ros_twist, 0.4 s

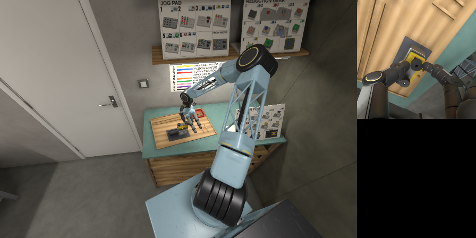R 653 -216 1034, 0 0 -100, -95 -30 0, 26, tips 0 -27 176, 30 124 157, 0 23 178, -30 125 157. Camera 10 169 1916, 59 -29 -75, -44 -90 0

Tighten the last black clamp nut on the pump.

twist: {linear: {x: 0.001, y: -0.001, z: -0.002}, angular: {x: 0.00, y: 0.00, z: -0.14}}
gripper: {position: 0.008}
thumb: {thumb_x: 0.000, thumb_y: 0.007, thumb_z: -0.002}
index: {index_x: 0.000, index_y: -0.003, index_z: 0.003}
middle: {middle_x: 0.000, middle_y: -0.015, middle_z: -0.004}
ring: {ring_x: 0.000, ring_y: -0.002, ring_z: 0.002}
